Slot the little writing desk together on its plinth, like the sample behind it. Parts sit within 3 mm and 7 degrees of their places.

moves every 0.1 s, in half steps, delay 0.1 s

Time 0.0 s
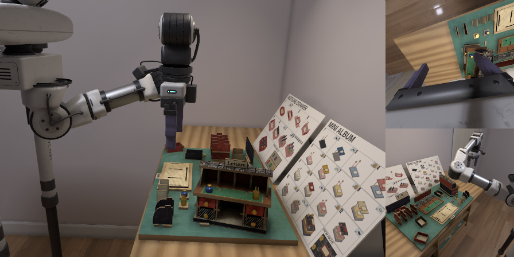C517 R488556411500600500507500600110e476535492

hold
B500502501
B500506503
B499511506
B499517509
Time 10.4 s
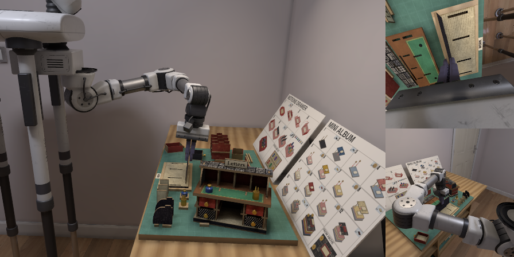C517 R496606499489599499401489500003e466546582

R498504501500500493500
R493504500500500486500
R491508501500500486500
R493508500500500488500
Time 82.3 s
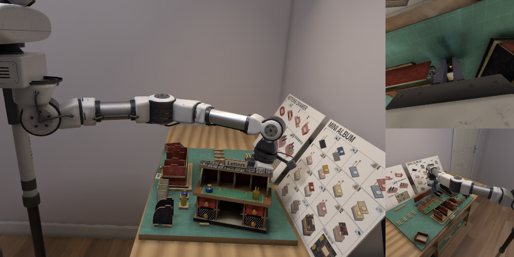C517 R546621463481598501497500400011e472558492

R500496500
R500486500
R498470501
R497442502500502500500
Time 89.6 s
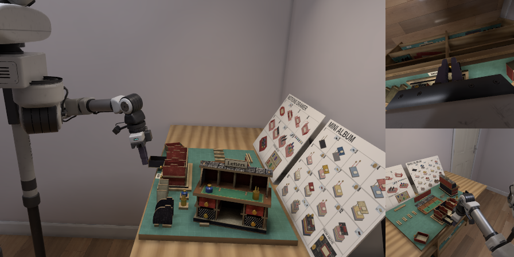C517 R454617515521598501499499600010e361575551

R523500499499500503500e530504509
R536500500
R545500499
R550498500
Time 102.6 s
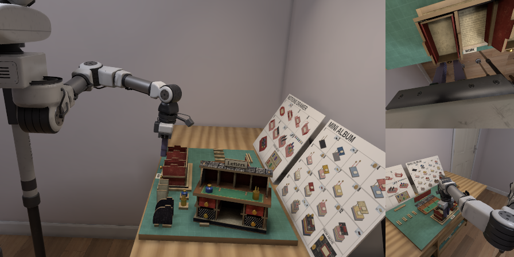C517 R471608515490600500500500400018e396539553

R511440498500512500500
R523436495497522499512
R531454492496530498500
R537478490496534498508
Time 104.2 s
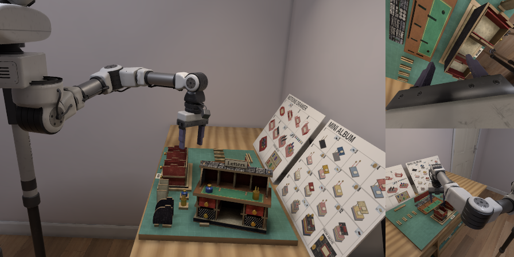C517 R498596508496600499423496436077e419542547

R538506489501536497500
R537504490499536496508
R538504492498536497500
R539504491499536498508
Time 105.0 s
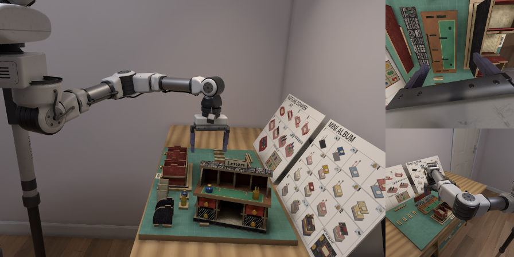C517 R514600504499600500401499485109e433546541

R520574494499518498500
R508570497499508498500
R502550499
R500526500
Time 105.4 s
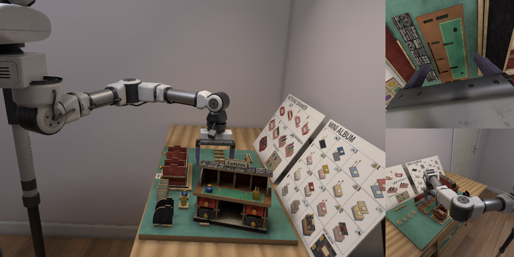C517 R518613503500600499400500500109e436554540

R500510500
hold
R500500500
hold
R500504500
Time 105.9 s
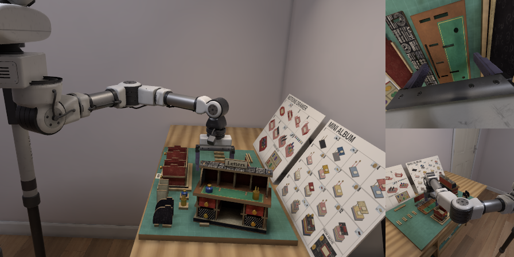C517 R518617503500600500400500500109e436555540

R500510500
R501514502501502502500
R501514502e502512499
R500512500e500512500
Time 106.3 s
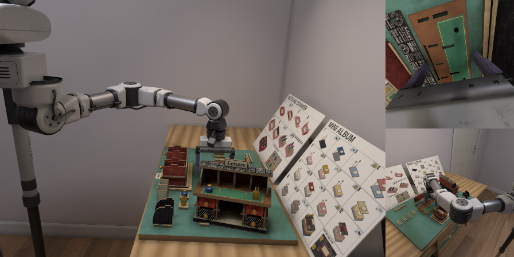C517 R519619503500600500400500501109e436556540

R500506500
hold
R500500500500500500460
R500500500500500500460
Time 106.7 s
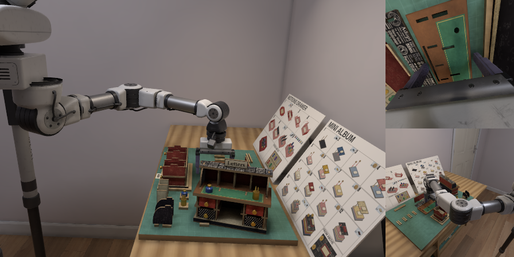C517 R519620503499600500400499501109e437558540

R500500500500500500460
R500500500500500500460
R500500500500500500490
R500500500500500500490
R500498500500500500490
R500490500
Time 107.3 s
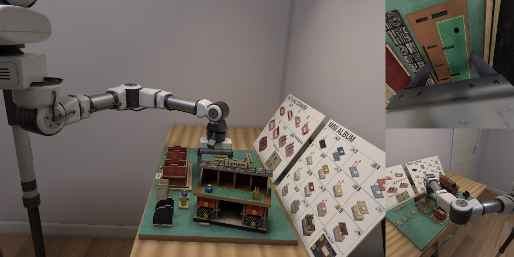C517 R519620503499600500400499501096e437558540

R500474500
R498450501
R496430501
R484416498
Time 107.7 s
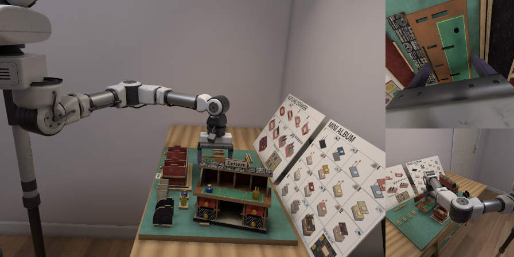C517 R518613503500600500400500501096e436555540

R468414495
R442428492
R421450492
R408476491
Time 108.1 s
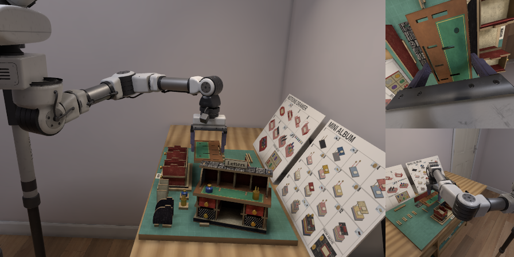C517 R510597502500600500400500501096e431546542

R402498490
R409510488
R421514490
R448516494e463516517
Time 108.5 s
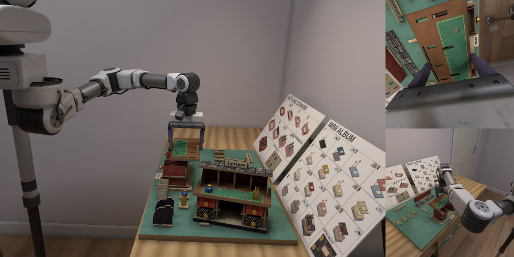C517 R490596500500600500400500501096e417544548

R472518497
hold
R497504499
hold
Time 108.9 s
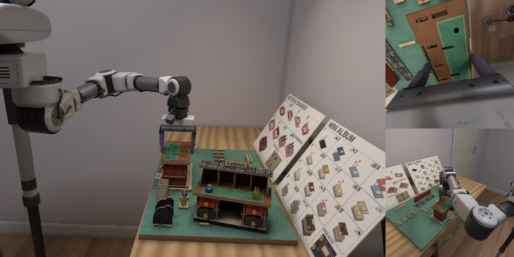C517 R485599499499600500400499501096e412547551

R500500500
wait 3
R500500500
hold
hold
R500502500
R500504500
R500506500
R500506500
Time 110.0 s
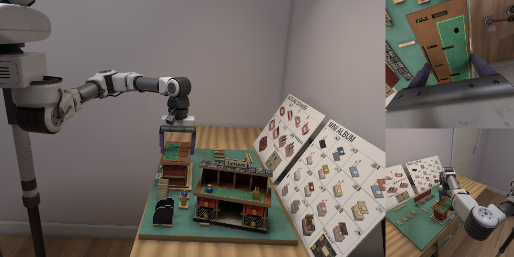C517 R485600499499600500400499501096e412547551

R500508500
R500510500
R500510500
R500510500
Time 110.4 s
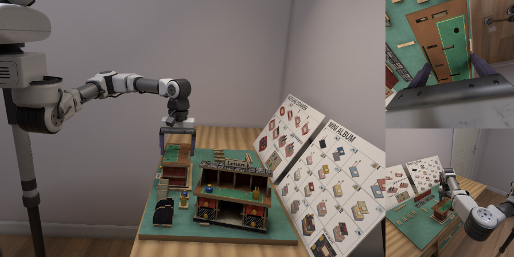C517 R485601499499600500400499501096e412548551

R500504500
hold
hold
R500504500500500500512
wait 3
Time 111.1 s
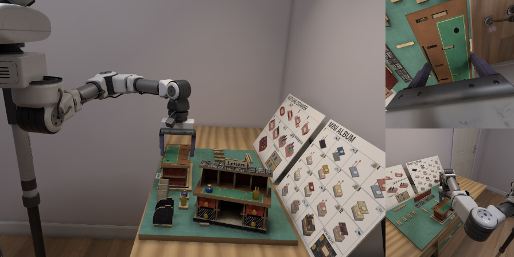C517 R485602499499600500400499501096e412548551

hold
hold
R500492500
R503480501
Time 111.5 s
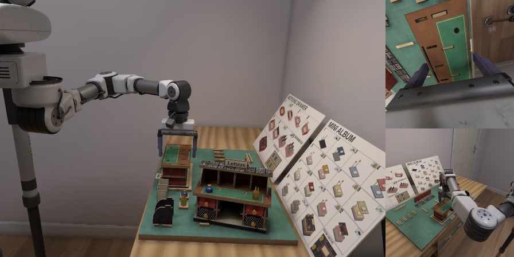C517 R485603499499600500400499501108e412548551

R519468500500500500489
R546460496
R574466497500500500473
R595486495
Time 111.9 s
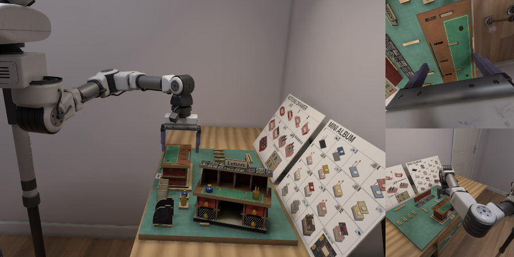C517 R489596499499600500400499501102e415545549

R605506496500500500478
R609518495
R609522495501500497484
R608522493
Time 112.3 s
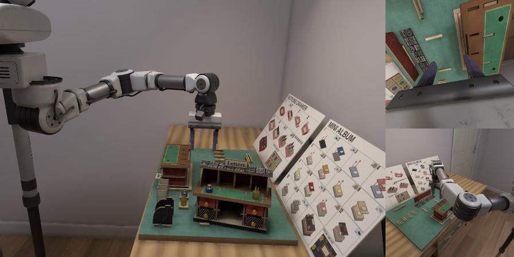C517 R511596498499600500400499501066e432545541

R608522496502500499484
R608524496
R603526497501500497487
R595528495501500497500
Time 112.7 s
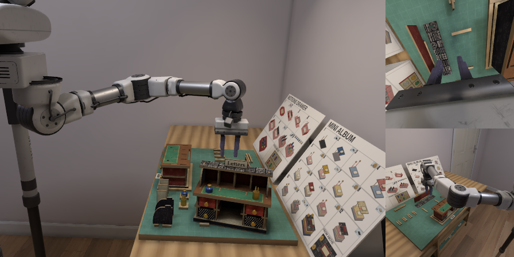C517 R533600497499600500400499501035e449548528

R574526497500500500497
R547524498
R522518500
R507510503
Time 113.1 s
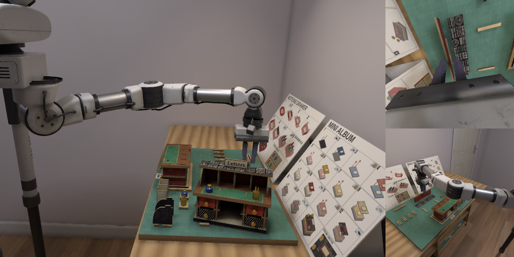C517 R549606496499600499400499501020e461551514

hold
hold
hold
R500506500
R500514500
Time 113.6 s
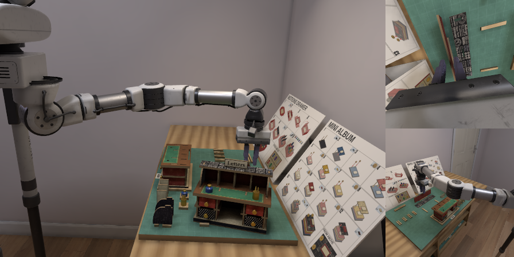C517 R550607496499600500400499501020e461552514

R502526499
R502532499502498499500
R500528500
R500520500
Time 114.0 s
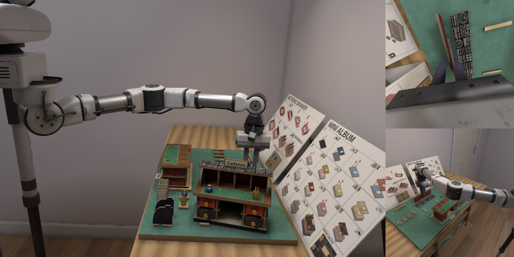C517 R550612496499600500400499500020e462554514

hold
hold
R500500500500500500480
hold
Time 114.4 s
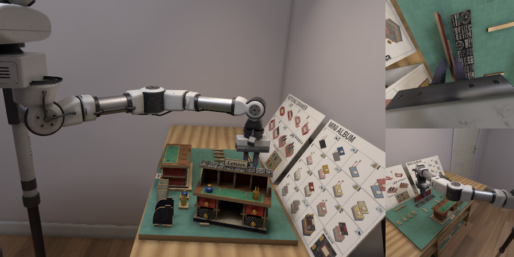C517 R550614496500600500400500500020e461555514

hold
hold
R500496500
R498486501
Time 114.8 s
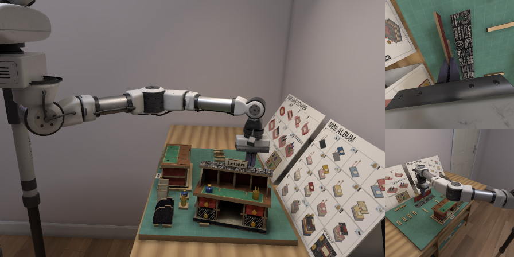C517 R550614496500600500400500500003e461555514

R493472500
R472450502498500501500
R450436504499500503500
R424436505499500506500
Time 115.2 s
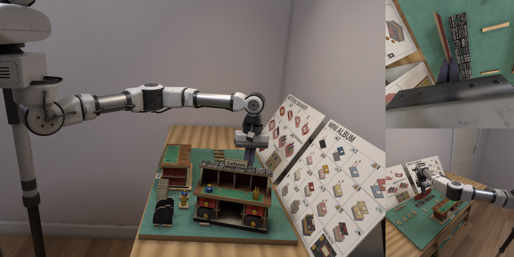C517 R547609496499600500400499500003e460552516

R405448505500500507500
R393458506500500507500
R389466506498500508500
R389468506498500508500
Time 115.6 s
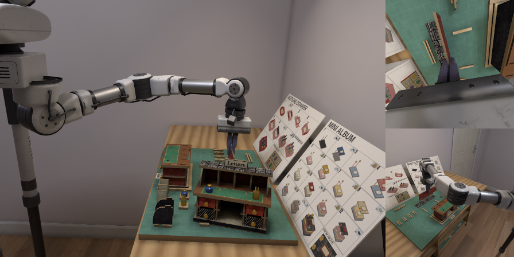C517 R529597497496600501400496500003e447545530

R389470506498500508500e429490552
R393474506500500507500
R405482505500500507500e432476535
R433494504499500506500e449470521
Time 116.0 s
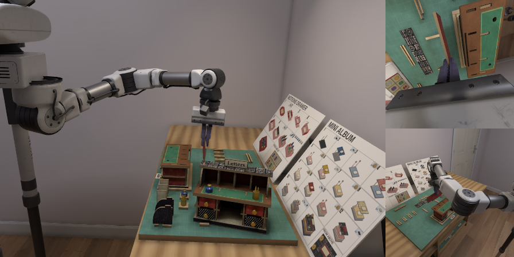C517 R506591498492600500400492500003e432542541

R461506502e469478511
R484508501e486490504
hold
hold
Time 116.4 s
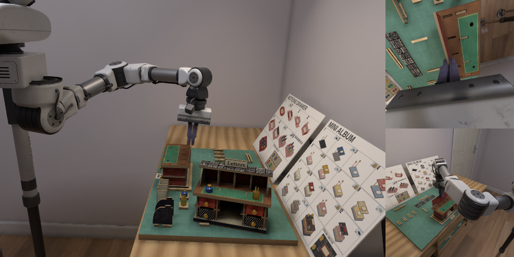C517 R496591499490599500401490501003e424538544

hold
hold
R500506500501500502500
R502510499
hold
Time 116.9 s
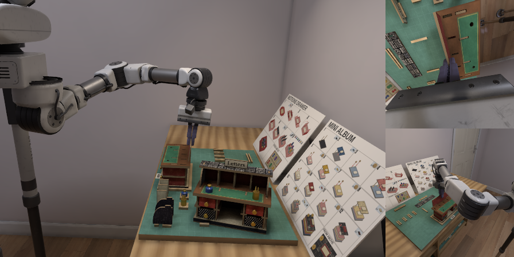C517 R496591499489599500401489501003e424538544

R504504499
hold
R502502499501500497500
R500502500501500490500
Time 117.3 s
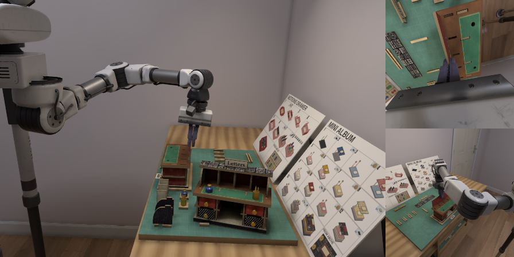C517 R497592499489599500401489500003e425538543

R496504501500500486500
R493506500500500486500
R494506499500500488500
R497508499
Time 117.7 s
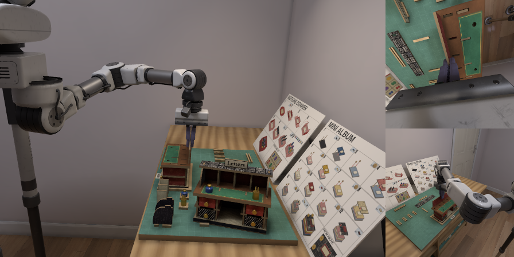C517 R496593499498600500400498501003e421539546

R498512501
hold
R500502500
hold
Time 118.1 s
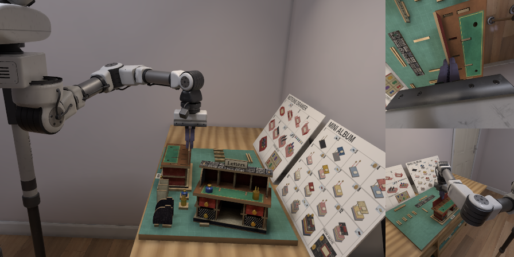C517 R496594499500600500400500500003e419540546

hold
R498502501500500500512
hold
hold
hold
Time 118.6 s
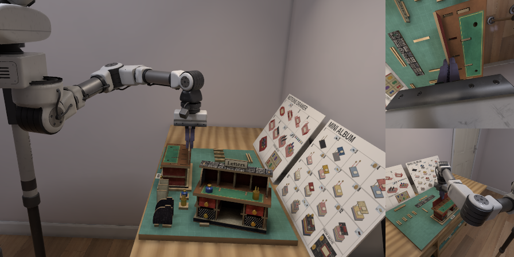C517 R496594499500600500400500501003e419540546

hold
hold
R500494500
R502482499
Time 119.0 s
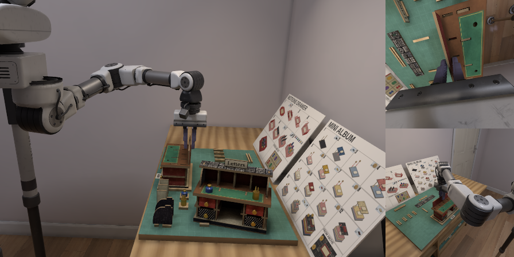C517 R495594499500600500400500500015e419540546

R498458494500496500500
R497432488500490500500
R495428474500482500500
R492450459500472500500
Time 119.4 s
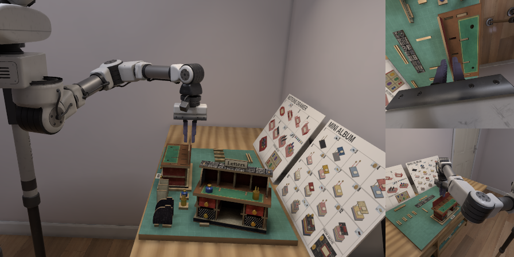C517 R495586498500600500400500497015e419535545

R490478449500464500503
R488500446500462500500
R488514446500462500500
R489520447500462500500
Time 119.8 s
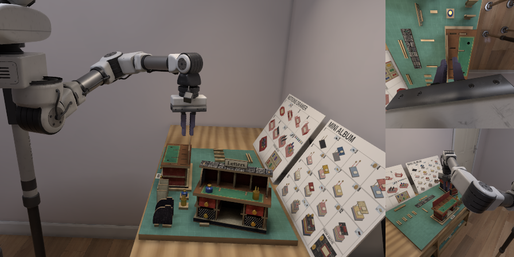C517 R493579488500600500404500474015e422529542

R489520447498462501500
R486520447498462501500e526514492
R486518447499462498500e531522492
R489520447499464498500
